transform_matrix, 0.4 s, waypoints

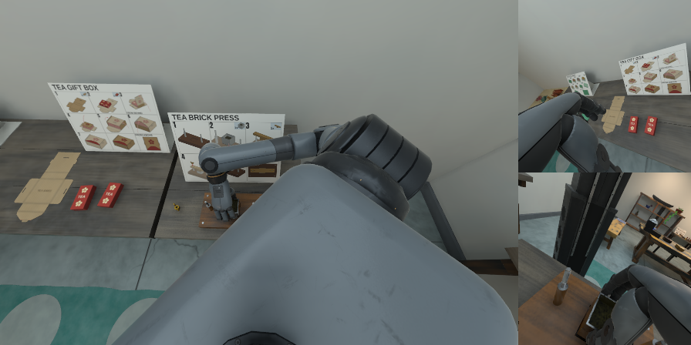R 296 -117 76, -14 -10 -98, -69 72 2, 51, tips 17 10 124, 26 77 125, 6 77 125, -15 77 121. L 526 286 510, 0 0 -100, -100 0 0, 96, tips 17 13 122, 29 -106 123, 6 -107 125, -18 -107 121. Base. Head -46 62. Camera 95 -46 710, 32 -34 -88, -72 -69 0
right matrix: -0.710 -0.690 -0.139 0.296 -0.683 0.723 -0.103 -0.117 0.171 0.022 -0.985 0.076; gripper: 0.051; thumb: 0.017 0.010 0.124; index: 0.026 0.077 0.125; middle: 0.006 0.077 0.125; ring: -0.015 0.077 0.121
left matrix: 0.000 -1.000 -0.001 0.526 -1.000 0.000 0.000 0.286 0.000 0.001 -1.000 0.510; gripper: 0.096; thumb: 0.017 0.013 0.122; index: 0.029 -0.106 0.123; middle: 0.006 -0.107 0.125; ring: -0.018 -0.107 0.121
base: 0.000 0.000 0.000
head: -0.808 1.081

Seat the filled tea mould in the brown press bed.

right matrix: -0.721 -0.679 -0.141 0.296 -0.671 0.734 -0.100 -0.117 0.172 0.022 -0.985 0.068; gripper: 0.036; thumb: 0.019 0.033 0.121; index: 0.025 0.063 0.123; middle: 0.006 0.070 0.123; ring: -0.015 0.075 0.120
left matrix: 0.000 -1.000 0.001 0.526 -1.000 0.000 0.000 0.286 0.000 -0.001 -1.000 0.510
head: -0.805 1.080
